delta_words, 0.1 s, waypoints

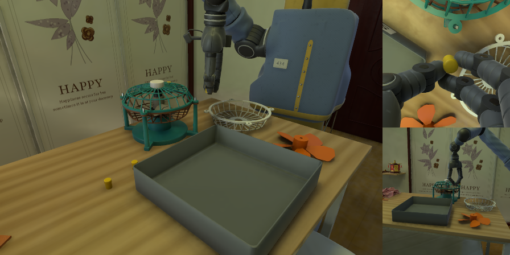R 59 201 728, -3 100 9, 18 -8 98, 0, tips 0 -11 176, 15 19 178, -15 0 174. Base. Camera 384, 0 43 90, 100 1 0

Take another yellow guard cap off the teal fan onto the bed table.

R right 22 down 17 near 8 ccw 11t500510495i500485494m500498499 B500500499
